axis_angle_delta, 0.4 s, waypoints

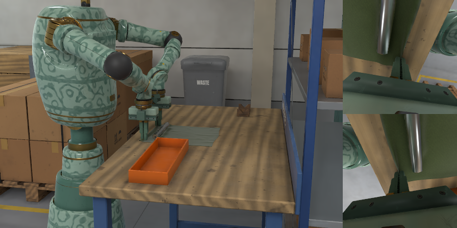R 316 -114 873, 0 -1 -100, 100 1 0, 2. L 317 112 873, 1 0 -100, -100 0 -1, 2. Base. Camera 793 -1745 1359, -21 95 -23, 98 22 0

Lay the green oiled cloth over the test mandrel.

right position: 1.4 -0.2 2.0; rotation: -0.30 0.45 -0.84 0.6; gripper: 0.0
left position: 1.4 0.1 2.1; rotation: 0.65 -0.23 -0.72 0.4; gripper: 0.0
base: 0.0 0.0 0.0
